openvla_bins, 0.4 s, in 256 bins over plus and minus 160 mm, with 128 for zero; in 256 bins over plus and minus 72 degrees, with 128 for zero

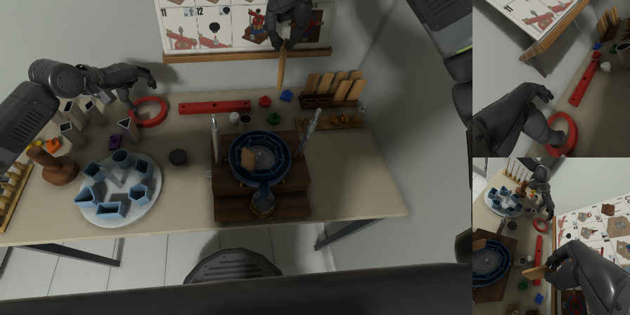R 100 -236 465, 10 42 90, -94 -26 22, 4, tips 15 38 124, 23 56 125, 6 57 125, -10 43 56, -22 42 51. L -273 -181 658, 13 31 94, -50 84 -21, 70, tips 15 -4 124, 23 -89 125, 6 -89 125, -10 -41 65, -22 -39 59. Base. Head -4 57. Camera 623, 0 -51 -86

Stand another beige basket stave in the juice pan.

88 190 138 130 114 111 0 128 128 128 128 128 128 128 128 128 128 128 128 128 128 128 128 128 128 128 128 128 185 128 128 128 128 128 128 128 128 128 128 128 128 128 128 128 128 128 128 128 128
